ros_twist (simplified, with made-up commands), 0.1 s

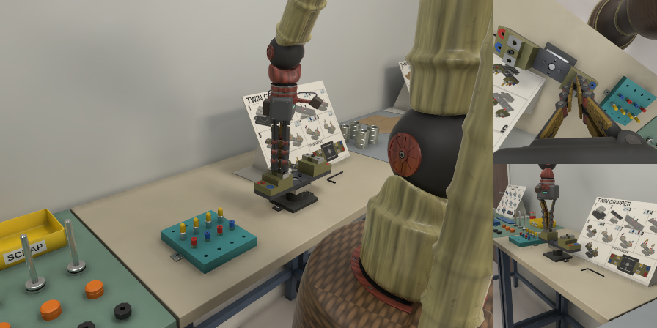R 430 -265 140, 1 -1 -100, -39 92 -1, 7. Camera -35 507 504, 55 -74 -38, -80 -60 1

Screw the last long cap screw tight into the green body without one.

twist: {linear: {x: 0.003, y: 0.015, z: -0.001}, angular: {x: -0.01, y: -0.04, z: -2.05}}
gripper: {position: 0.000}
